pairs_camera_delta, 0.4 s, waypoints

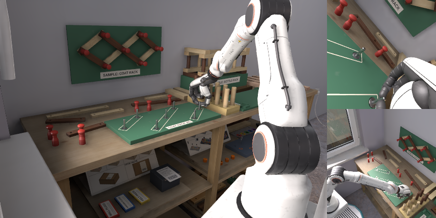R 193 -19 1288, 11 87 48, -61 -32 73, 0, tips 24 52 154, 26 78 157, 9 64 92, -14 59 82, -31 59 74. Base. Camera 444, 3 -94 -34

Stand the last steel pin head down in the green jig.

position x=-1 y=+0 z=-1 grip=+1 thumb thumb_x=+0 thumb_y=+3 thumb_z=-1 index index_x=+1 index_y=-4 index_z=-2 middle middle_x=+0 middle_y=+0 middle_z=+0 ring ring_x=+0 ring_y=+0 ring_z=+0 little little_x=+1 little_y=+0 little_z=+0
